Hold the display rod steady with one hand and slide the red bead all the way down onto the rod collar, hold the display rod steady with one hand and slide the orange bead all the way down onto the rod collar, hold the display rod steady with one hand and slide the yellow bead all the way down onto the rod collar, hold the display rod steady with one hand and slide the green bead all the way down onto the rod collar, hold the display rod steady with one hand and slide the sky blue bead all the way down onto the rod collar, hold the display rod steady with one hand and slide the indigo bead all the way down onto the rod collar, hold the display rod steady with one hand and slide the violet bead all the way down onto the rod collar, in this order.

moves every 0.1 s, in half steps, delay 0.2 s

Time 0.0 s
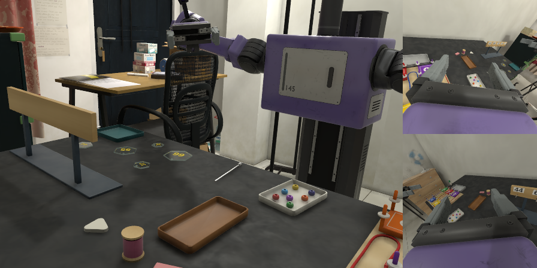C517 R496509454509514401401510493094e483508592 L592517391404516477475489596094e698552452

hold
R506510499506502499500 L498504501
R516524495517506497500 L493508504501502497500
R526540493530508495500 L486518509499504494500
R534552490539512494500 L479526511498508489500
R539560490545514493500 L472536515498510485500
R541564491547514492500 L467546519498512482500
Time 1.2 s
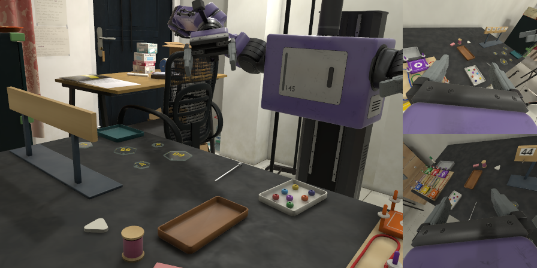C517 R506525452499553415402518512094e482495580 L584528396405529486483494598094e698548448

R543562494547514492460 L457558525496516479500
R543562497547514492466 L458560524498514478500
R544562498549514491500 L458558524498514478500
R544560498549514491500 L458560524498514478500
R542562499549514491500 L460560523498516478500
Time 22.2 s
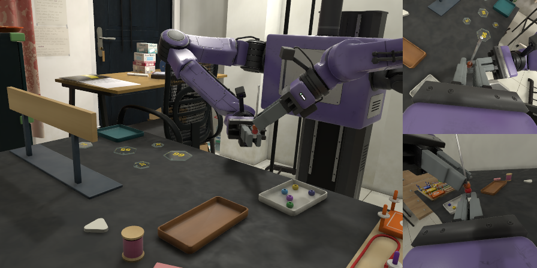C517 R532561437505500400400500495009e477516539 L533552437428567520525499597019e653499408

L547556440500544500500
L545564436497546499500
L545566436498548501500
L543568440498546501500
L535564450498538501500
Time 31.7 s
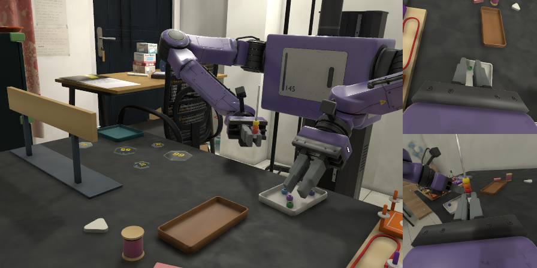C517 R532561437505500400400500495009e477516539 L545573397444565449433500574019e650503406

L483522499
L485528498
L489530497
L496524500
L500518500
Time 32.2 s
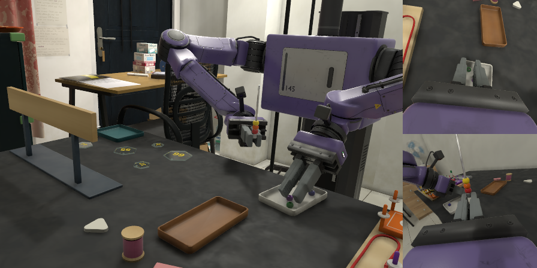C517 R532561437505500400400500495009e477516539 L543576397444565449433500574019e647504405

hold
hold
hold
L500500500500500500490
hold
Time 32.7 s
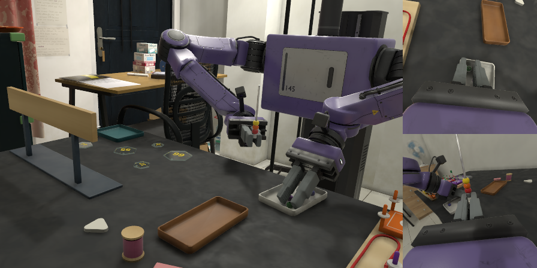C517 R532561437505500400400500495009e477516539 L543579397444565449433500574019e646505405

hold
L500500500500500500495
L500496500
L500480500500502500504
L499456503500504500500
L496424517500514500500
L495396534500524500500
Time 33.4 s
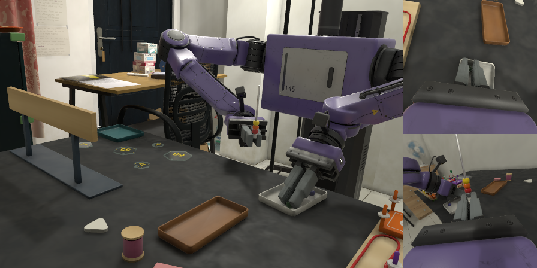C517 R532561437505500400400500495009e477516539 L543578397444565449433500574013e646505405

L491384557503532501500
L491382576503536501500
L488384590503538501500
L488384597502540499500
L487386600502540499500
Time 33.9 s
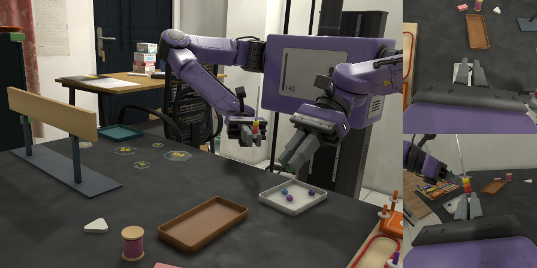C517 R532561437505500400400500495009e477516539 L541558405436566460446499584013e656498409

L488388602503540501500
L487390603503540501500
L488398602503538501500
L490416589503532501500
L492438574503522501500
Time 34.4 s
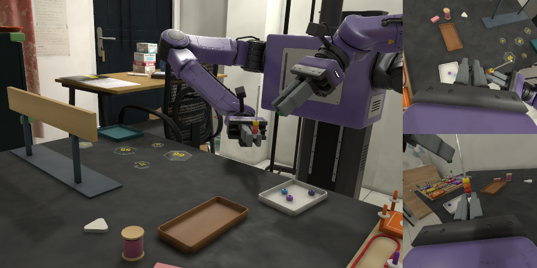C517 R532561437505500400400500495009e477516539 L539538423429566477468498595013e659493412

L494462546
L496480524500506500500
hold
L499498503
hold
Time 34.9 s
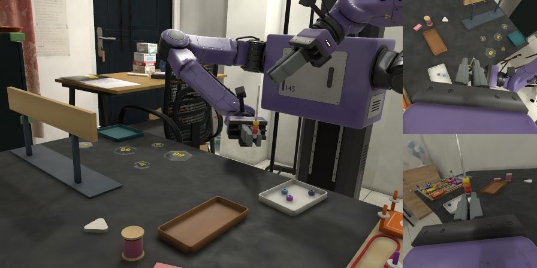C517 R532561437505500400400500495009e477516539 L538526436426566488482497598013e658488415

hold
L479502501
L461502501
L451504500
L453504501
L468506501
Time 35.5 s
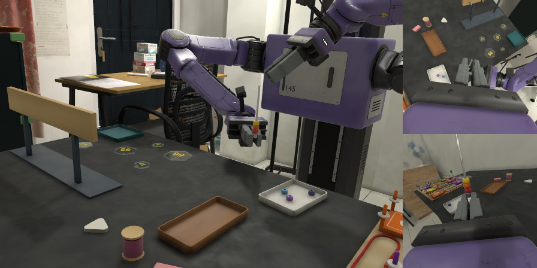C517 R532561437505500400400499495009e477516539 L536526436426566488482498598013e655486415

L485508502
L494512501
L498522501
L500548500
L501574502
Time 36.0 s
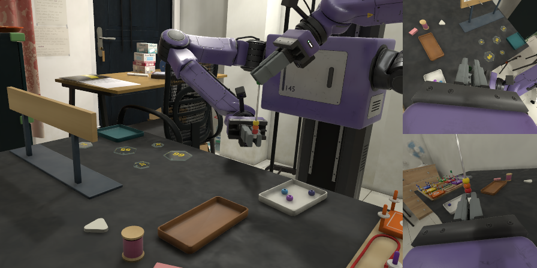C517 R532561437505500400400500495009e477516539 L529527436426566488482498598013e649484414

L502596503
L500600504
L500578504
L501550502
hold
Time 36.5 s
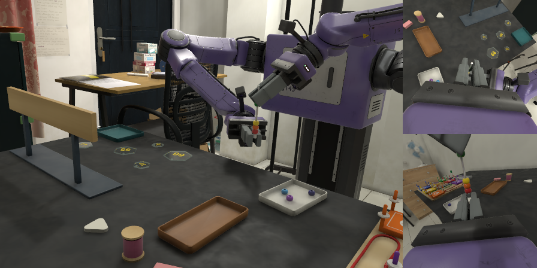C517 R532561437505500400400500495009e477516539 L529541437426566488482498598013e646487412

hold
hold
hold
L500500500500500500510
L500500500500500500507
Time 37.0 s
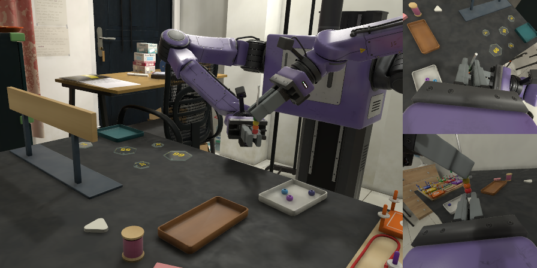C517 R532561437505500400400500495009e477516539 L529547437426566488482498598013e644489411

hold
hold
L503500501
L517498504
L534498505500502500500
L547504496500512500500
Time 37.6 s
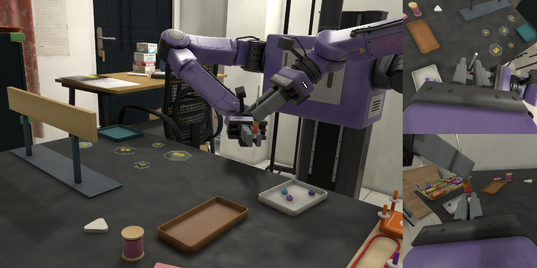C517 R532561437505500400400500495009e477516539 L530547437426566488482498598020e645489411

L553516486500526500500
L542530469500538500500
L530540458500544500500
L519546448498546501500
L513548445498548501500
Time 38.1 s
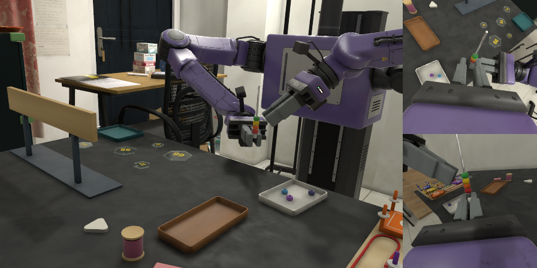C517 R532561437505500400400500495009e477516539 L538550435425566498496498600020e656495410

L512548443498548501500
L513548442498548501500
L513550442498548501500
L513550442498550501500
L512552448498550501500
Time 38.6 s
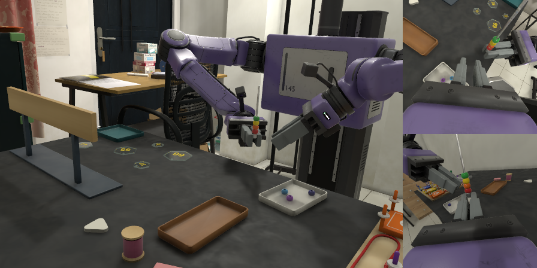C517 R532561437505500400400500495009e477516539 L541559424428567521527498596020e662506409

L511552450499550503500
L509550459498542504500
L509546466498534504500
L506532480
hold
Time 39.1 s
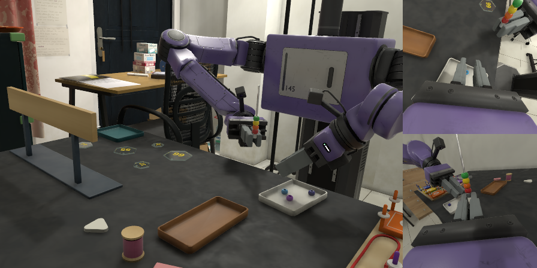C517 R532561437505500400400500495009e477516539 L543570413438566542556499583020e658512406

L501506497500504500500
hold
hold
hold
L498512508
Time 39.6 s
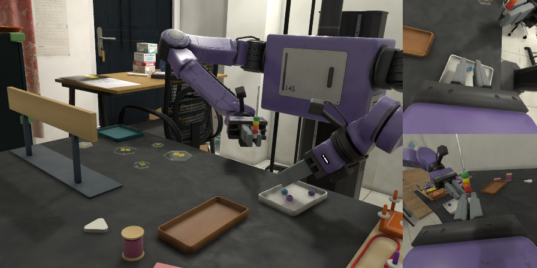C517 R532561437505500400400500495009e477516539 L544573412441566546561500579020e655514405

L496522517499500498500
L496530517
L497530511
L500526504
L501518502
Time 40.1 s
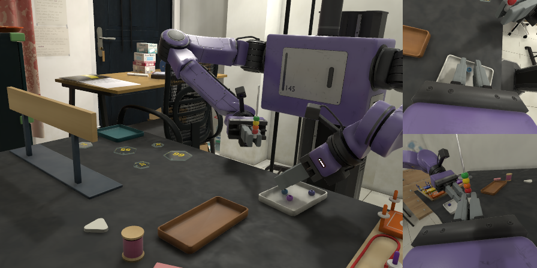C517 R532561437505500400400500495009e477516539 L543576413441567546562500579020e654514405

hold
hold
hold
L500502500500500500489
hold
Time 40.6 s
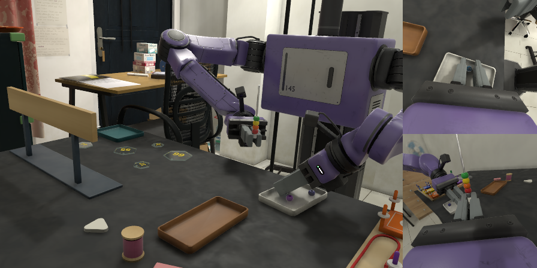C517 R532561437505500400400500495009e477516539 L543579414441567546562500579020e654515404

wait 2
L500496500500500500495
L500478500500498500500
L499452503500496500500
L496416509500486500500
L493386519502478499500
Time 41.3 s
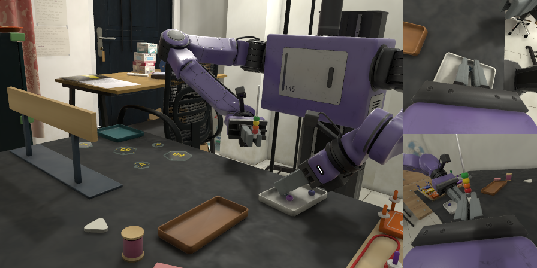C517 R532561437505500400400500495009e477516539 L543578414441567546561500579013e654515404

L490366530502470499500
L488358541502468499500
L485356547503466501500
L484358553504466500500
L481362559504466500500
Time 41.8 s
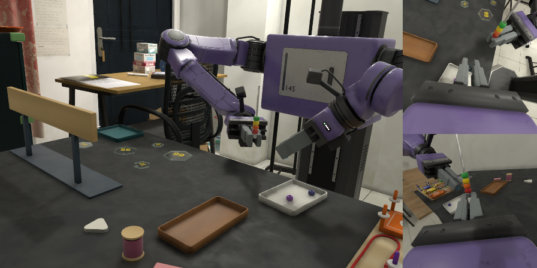C517 R532561437505500400400500495009e477516539 L542557417436567537549499587013e660509407

L479372565503468498500
L480396567502474499500
L484424557502480499500
L489456540
hold
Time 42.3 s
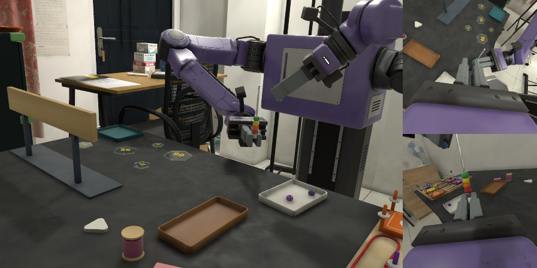C517 R532561437505500400400500495009e477516539 L538531429429567523529497596013e661498411

hold
hold
hold
L480500510
L464502518e463470502
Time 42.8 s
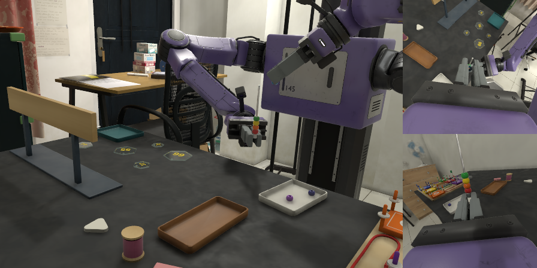C517 R532561437505500400400500495009e477516539 L537526434428567520524497597013e659494412

L454502522498500501500
L456504520
L471506514
L486510509
L495512503
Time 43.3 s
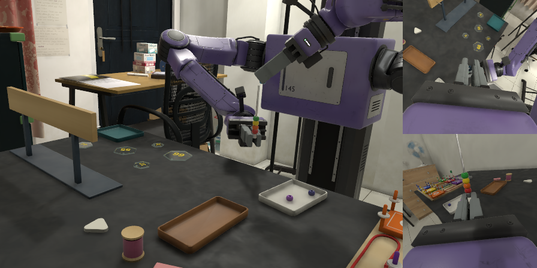C517 R532561437505500400400500495009e477516539 L530526437428567520524497597013e652489412

L499520503
L501540502
L501564502
L501582502
L501586502
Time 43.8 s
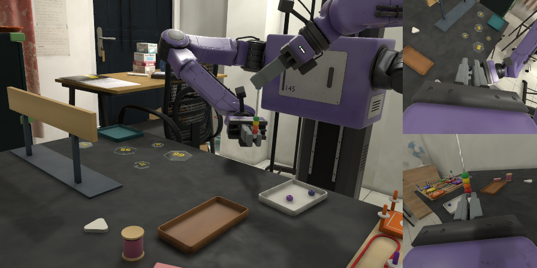C517 R532561437505500400400500495009e477516539 L529532437428567520524497597013e651490412

L502568503
L502544503
L501522502
hold
hold
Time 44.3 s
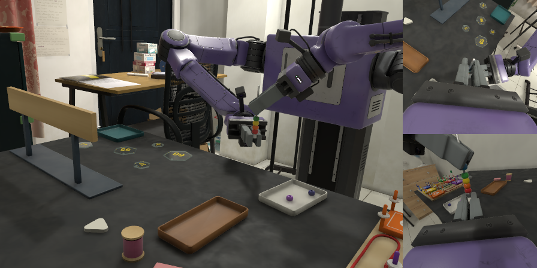C517 R532561437505500400400500495009e477516539 L529544438428566520524497597013e650492410

hold
hold
L500500500500500500510
L500500500500500500506
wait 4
L509498499
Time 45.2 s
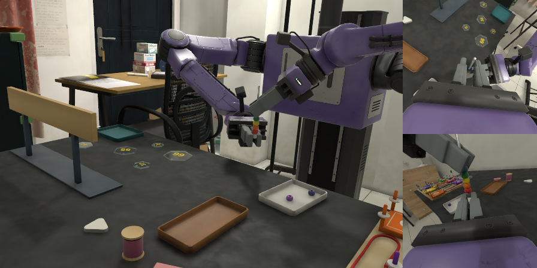C517 R532561437505500400400500495009e477516539 L529545438428567520524497597019e650492410

L525496494
L543500485500494500500
L556506477500482500500
L558518468499468498500
L552530463499460498500
L544540458499454498500
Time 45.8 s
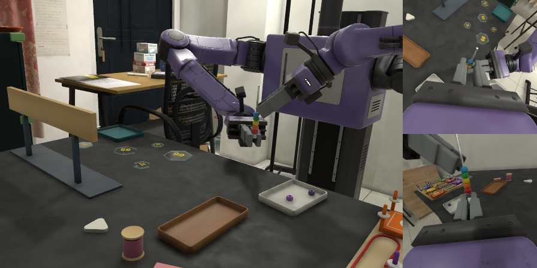C517 R532561437505500400400500495009e477516539 L534545436427566518521497598019e656494411

L542546455499452498500
L541546453499452498500
L541546453499450498500
L531538459499458498500
L519526474
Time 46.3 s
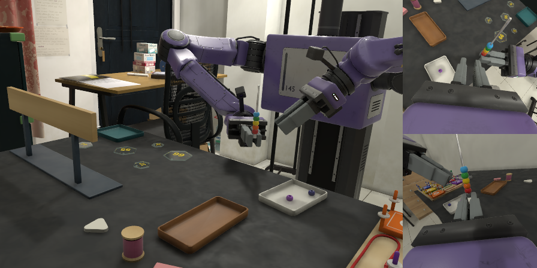C517 R532561437505500400400500495009e477516539 L544552428426567496492498600019e665497413

L509512487498486501500
hold
hold
hold
hold
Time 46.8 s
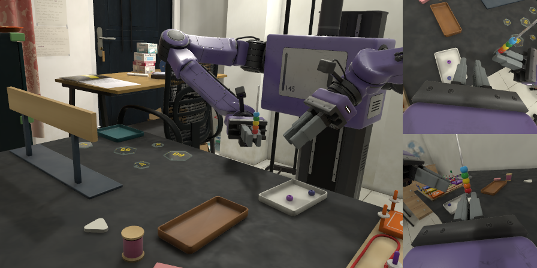C517 R532561437505500400400500495009e477516539 L548557423428567482474498597019e667500413

L508508490501500497500
L519514478e521514508
L536528459501502494500e541538512
L548540444500502493500e557560516
L551556442501502490500e552574515
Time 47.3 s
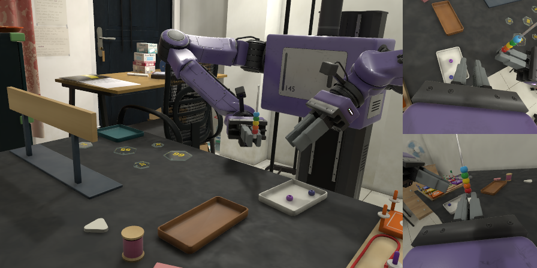C517 R532561437505500400400500495009e477516539 L550558421429568482474498596019e668501413

L547568447501502490500e546570513
L533568465499502491500e520546506
L519558481500502493500
L507538493
L503520498
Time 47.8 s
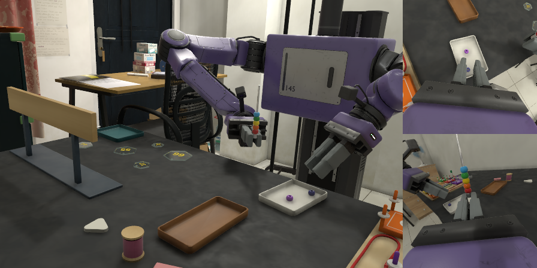C517 R532561436505500400400500495009e477516539 L558570411432572483475500597019e677513416

hold
hold
hold
L492512503
L484522508
L484530508
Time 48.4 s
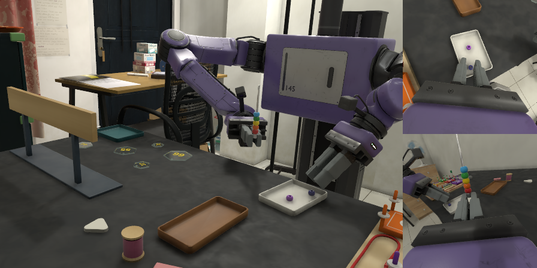C517 R532561437505500400400500495009e477516539 L559573410434573484476500597019e677513415

L488530507
L495524503
L498516501
hold
L500504500
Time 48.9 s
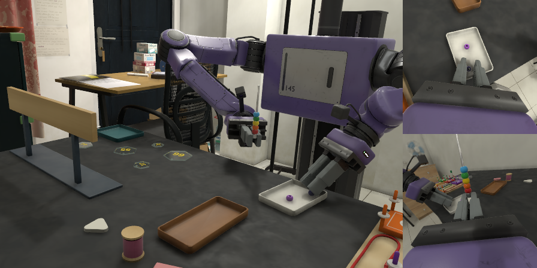C517 R532561437505500400400500495009e477516539 L556578411434573484476500597019e672509413

hold
L500500500500500500490
hold
L500500500
hold
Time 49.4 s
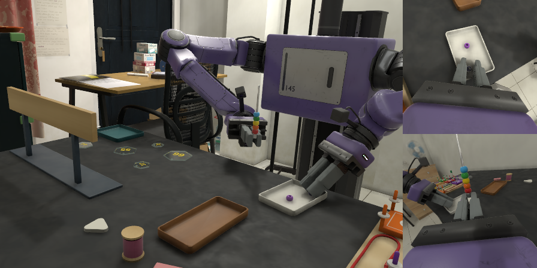C517 R532561437505500400400500495009e477516539 L556579411434573484476500597013e671509412

L500498500500500500495
L501482502
L499460503
L494428509
L487402517500502500500
L475386532502504499500
L465380546502506499500
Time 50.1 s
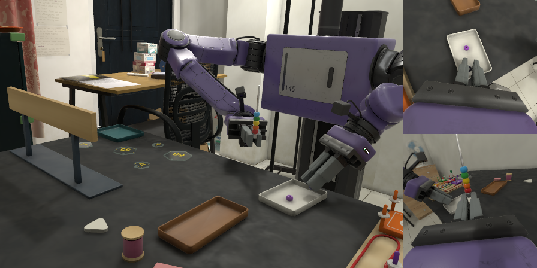C517 R532561436505500400400500495009e477516539 L556574412433573484476500597013e672509413

L459380554502506499500e464426506
L455382559502506499500e458432505
L453382560503506501500e455434507
L452384563503506501500e453432511
L450388567503506501500
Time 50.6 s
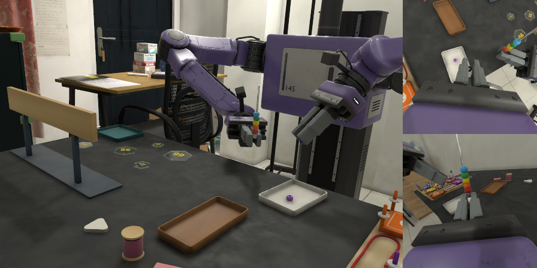C517 R532561437505500400400500495009e477516539 L549549421434574486478499598013e666494415

L448398568503506501500
L454418562
L463440549503504501500
L475464532
hold
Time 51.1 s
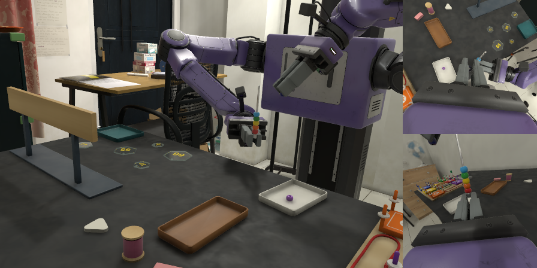C517 R532561437505500400400500495009e477516539 L540530432433574489481498598013e658483418

hold
hold
hold
L481500500
L463502502498500501500
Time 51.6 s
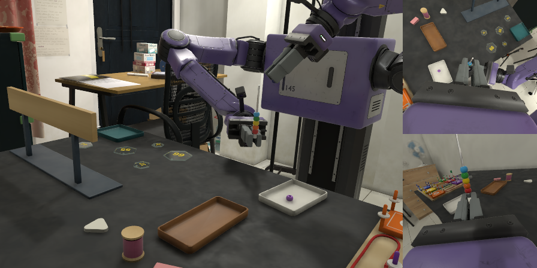C517 R532561437505500400400500495009e477516539 L537526436433574490482497598013e655479419

L452504502
L454506503
L469506503
L484508501
L496512500
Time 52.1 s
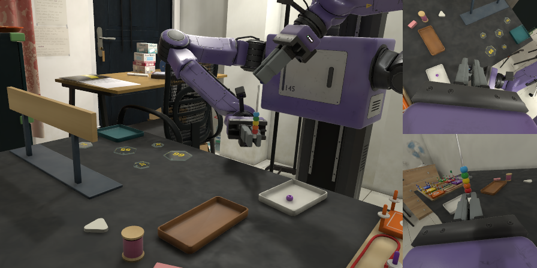C517 R532561437505500400400500495009e477516539 L530527436433574490482497598013e648477419

L500520500
L501536502
L501556502
L501568502
L501572502
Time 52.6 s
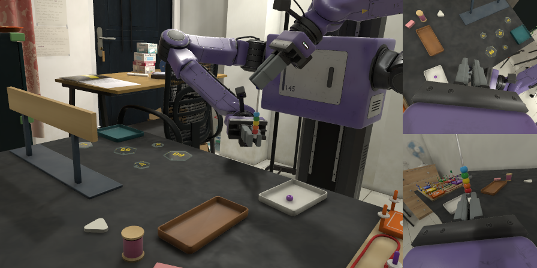C517 R532561437505500400400500495009e477516539 L529530436433573490482498598013e646477419

L501558502
L501538502
hold
hold
L500502500
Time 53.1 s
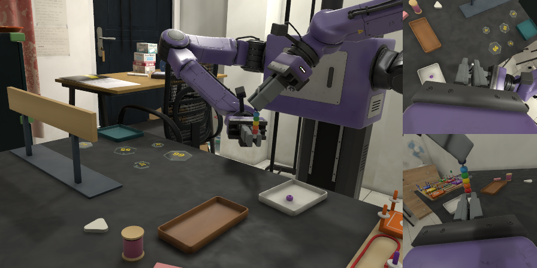C517 R532561437505500400400500495009e477516539 L529542437433573490482497598013e643478417

hold
hold
L500500500500500500510
L500500500500500500507
hold
hold
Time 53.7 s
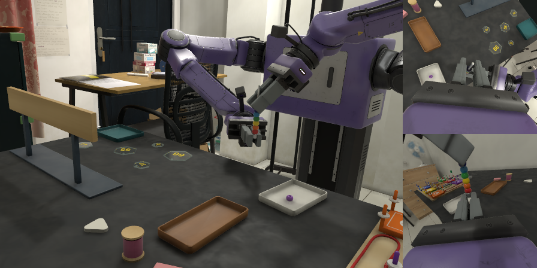C517 R532561437505500400400500495009e477516539 L529542437433573490482497598023e643478417

L511498503
L529496505
L547504496
L557518481498496501500
L553540453498494504500
L545564425497490507500
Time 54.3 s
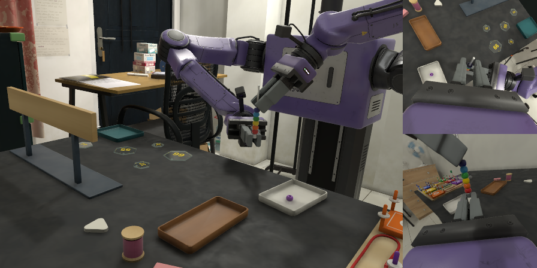C517 R532561437505500400400500495009e477516539 L534542437433573490483498598020e649480417

L536580404497488507500
L532592393495488508500
L531596388495488508500
L530598389495488508500
L526592403495488508500
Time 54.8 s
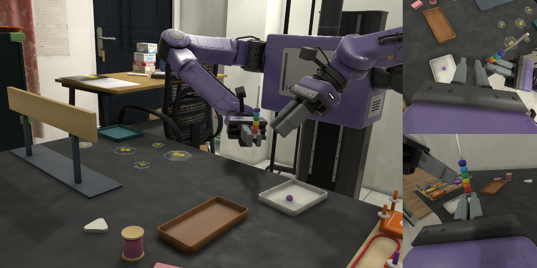C517 R532561437505500400400500495009e477516539 L542556421430570484476499597020e659493412

L522582422496490505500
L516560450
L509536473
L504516488498498501500
hold
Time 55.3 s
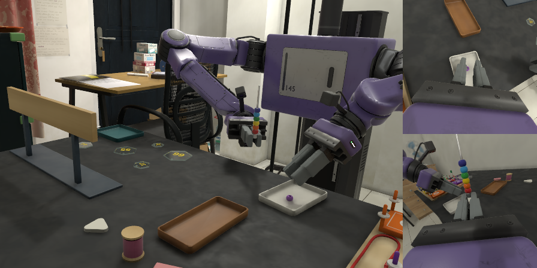C517 R532561436505500400400500495009e477516539 L546572404429567478470500595020e663503410

hold
hold
hold
L489510505
L480520510
L480528510
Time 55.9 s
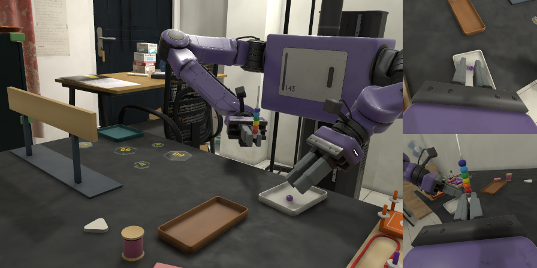C517 R532561437505500400400500495009e477516539 L546573403429566477470500595020e662504409

L487530506
L497524502
L500518500
hold
hold
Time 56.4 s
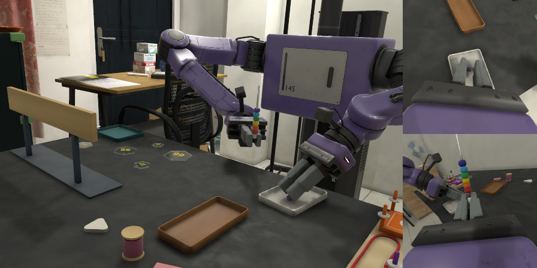C517 R532561437505500400400500495009e477516539 L544578405429566477470500595020e658505408

hold
L500500500500500500489
hold
hold
hold
